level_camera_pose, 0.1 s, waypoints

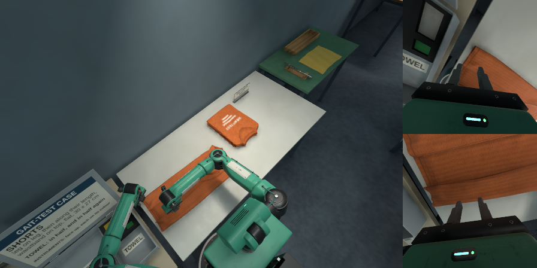R -215 1334 369, 5 100 3, 76 -6 65, 39. L -426 1318 413, -3 100 4, 43 -2 90, 38. Base. Camera 2240, -3 82 56, 100 4 0
R446833342505600503576494565039 L393829353497600504543498590038 B500500500

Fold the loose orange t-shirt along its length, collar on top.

R440836337502600500574499567039 L394833356499600504555497584038
